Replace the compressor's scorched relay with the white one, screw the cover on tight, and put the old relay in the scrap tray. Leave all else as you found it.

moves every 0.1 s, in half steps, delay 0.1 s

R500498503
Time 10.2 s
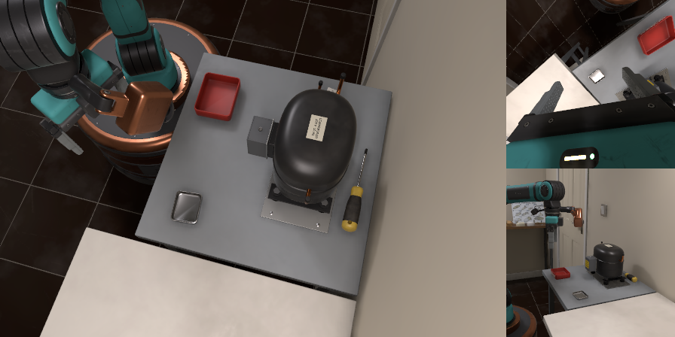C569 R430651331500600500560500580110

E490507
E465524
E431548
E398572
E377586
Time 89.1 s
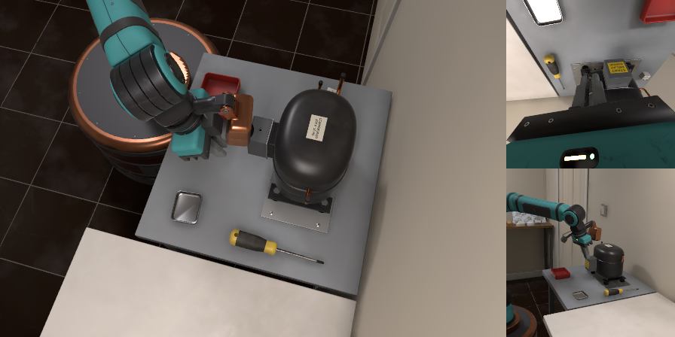C569 R476675328535594498507499600008

R419608438498520502500
R426612444498518500500
R433606450498516500500
R450590465498512500500
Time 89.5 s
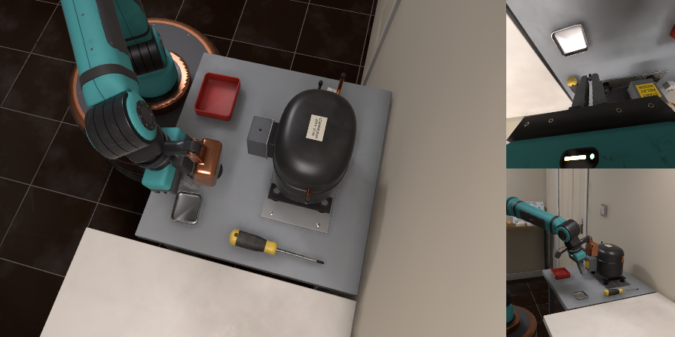C569 R462694316534594494520500598008

R469572480498508502500
R486546491
hold
hold
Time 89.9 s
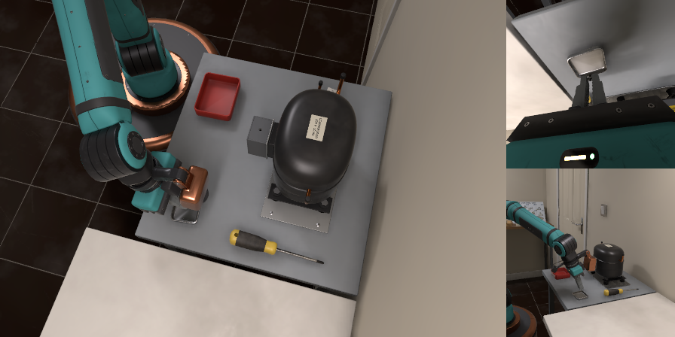C569 R457705312533594492524500597008

hold
hold
R499512504
R499526504
R499532504500500498500
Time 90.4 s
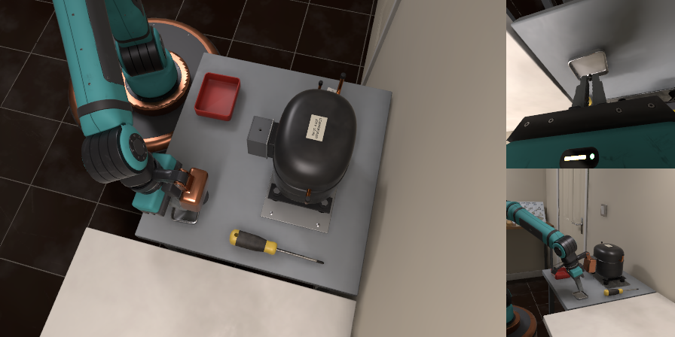C569 R456706312533594491524500597008

R499526502
R499514502
R499506502
hold
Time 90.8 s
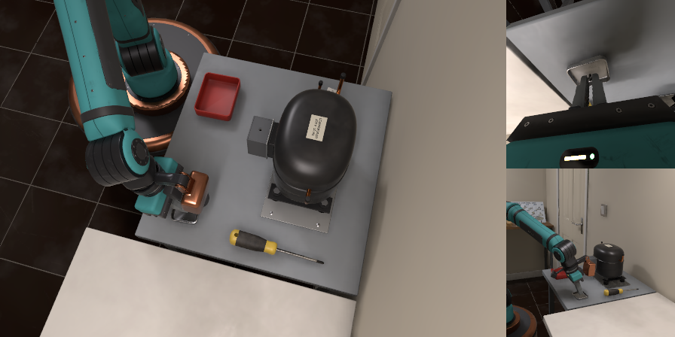C569 R456711313534594491524500597008

R499498502500500500512
hold
hold
hold
hold
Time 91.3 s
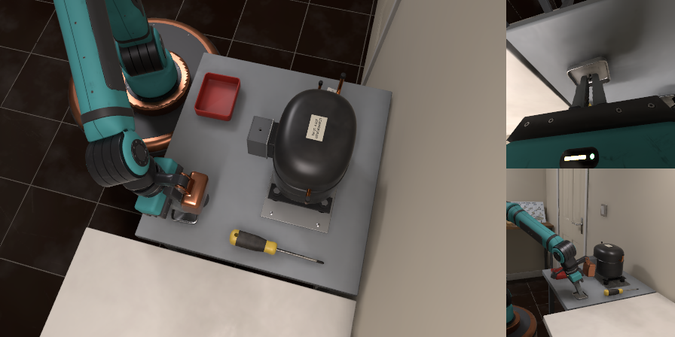C569 R456711313534594492524500597008

hold
hold
hold
R500480502
R501460504
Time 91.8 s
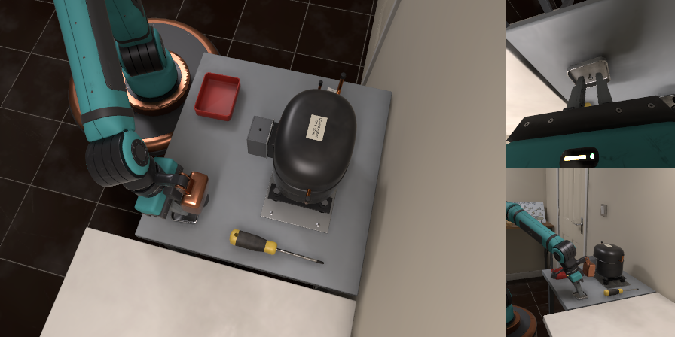C569 R456711313534594492524500597020

R504442507
R510434516499500496513
R530432538496500484500
R552432565493500473520
